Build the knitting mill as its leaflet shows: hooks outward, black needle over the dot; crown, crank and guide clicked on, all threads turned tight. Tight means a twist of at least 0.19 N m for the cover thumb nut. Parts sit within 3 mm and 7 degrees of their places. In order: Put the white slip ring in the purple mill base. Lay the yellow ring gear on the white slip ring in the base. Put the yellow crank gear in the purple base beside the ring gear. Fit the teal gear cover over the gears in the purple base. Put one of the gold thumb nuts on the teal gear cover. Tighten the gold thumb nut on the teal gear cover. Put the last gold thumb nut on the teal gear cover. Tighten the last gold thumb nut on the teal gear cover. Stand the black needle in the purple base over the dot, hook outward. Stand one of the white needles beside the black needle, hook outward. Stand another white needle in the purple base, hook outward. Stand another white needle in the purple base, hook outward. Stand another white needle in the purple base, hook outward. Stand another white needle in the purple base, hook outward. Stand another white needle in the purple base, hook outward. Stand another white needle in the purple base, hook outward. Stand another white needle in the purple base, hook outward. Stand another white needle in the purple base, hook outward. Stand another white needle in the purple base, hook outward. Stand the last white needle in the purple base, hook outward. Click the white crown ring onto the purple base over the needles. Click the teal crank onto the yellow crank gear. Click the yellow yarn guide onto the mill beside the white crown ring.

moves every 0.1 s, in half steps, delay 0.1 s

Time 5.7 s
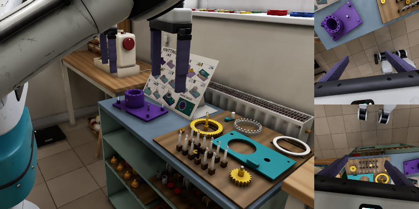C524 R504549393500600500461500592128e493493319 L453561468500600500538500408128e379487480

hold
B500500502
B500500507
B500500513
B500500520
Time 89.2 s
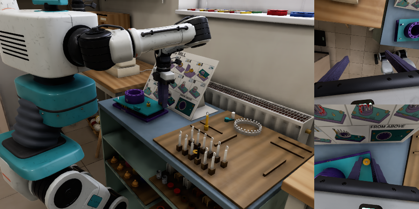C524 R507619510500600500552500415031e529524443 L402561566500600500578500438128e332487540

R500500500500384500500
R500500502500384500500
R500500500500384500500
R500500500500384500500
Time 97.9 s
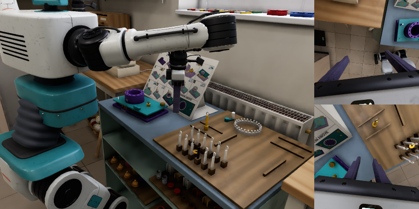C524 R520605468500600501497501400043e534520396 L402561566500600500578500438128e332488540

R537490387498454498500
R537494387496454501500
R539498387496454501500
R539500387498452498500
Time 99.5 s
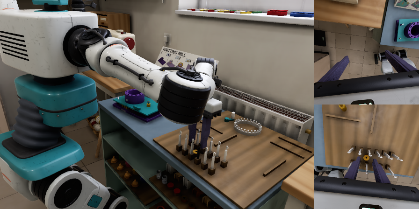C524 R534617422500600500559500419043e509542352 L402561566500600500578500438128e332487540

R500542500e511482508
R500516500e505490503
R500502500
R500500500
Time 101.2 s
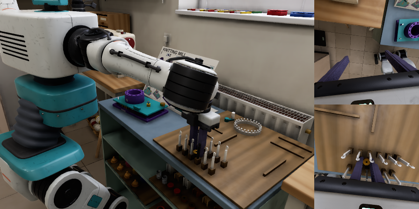C524 R534625422500600500559500419024e512537354 L402561566500600500578500438128e332488540

R500400500
R495408505498494502500
R476436528498468502500
R456466555498438500500
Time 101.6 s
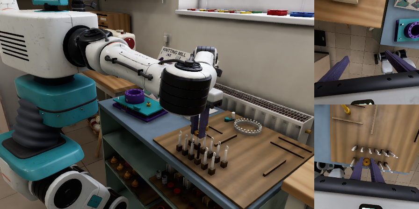C524 R533605424500600500562500422024e509538351 L402561566500600500578500438128e332488540

R443486574500418500500
R436496581500410500500
R434500583500408502500
R434502583500408502500e557468594
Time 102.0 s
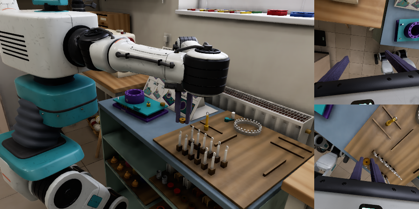C524 R520602440501600499597499474024e521533363 L402560566500600500578500438128e332487540

R434502585502408502500e550466601
R434502585502408502500e542468615
R434502583500408502500e533470620
R434502583500408502500e523476622
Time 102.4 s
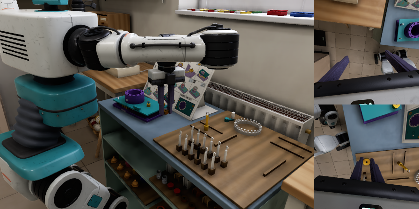C524 R506603459501600499590500544024e533526387 L402561566500600500578500438128e332487540

R436502583502408502500e509480622
R436502583502408502500
R436502583502408500500
R434502583502408500500
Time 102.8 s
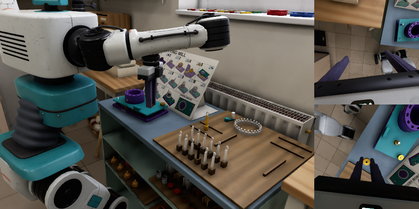C524 R491603477500600499538501592024e535521415 L402561566500600500578500438128e332487540

R434502585500408502500
R436502585500408502500e462498605
R436502583502408502500
R436500583502408500500
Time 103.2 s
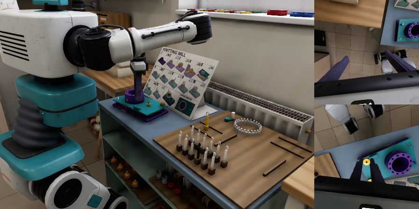C524 R477604496500600499468501595024e529521441 L402560566500600500578500438128e332487540

R436502583502406500500
R436504583502406500500
R436502583502408502500
R438502583502410502500
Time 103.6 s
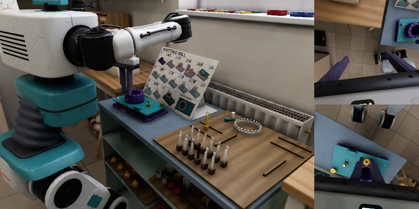C524 R462605514500600499414501550024e517524461 L402561566500600500578500438128e332487540

R443508576502418500500
R453520562502432500500
R475538536502460500500
R496552511
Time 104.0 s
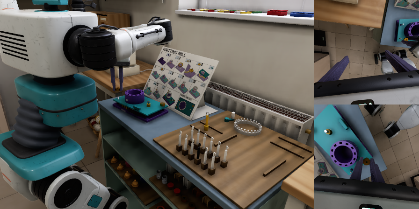C524 R450608529500600499400500496024e501528475 L402561566500600500578500438128e332487540

R504538501
hold
hold
R502500500500500500500
hold
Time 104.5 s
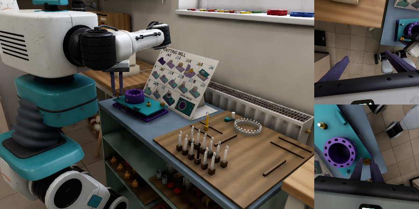C524 R450614530500600500400500494024e500532476 L402561566500600500578500438128e332487540

hold
R502502500
R502504500
R502506502
R500506502
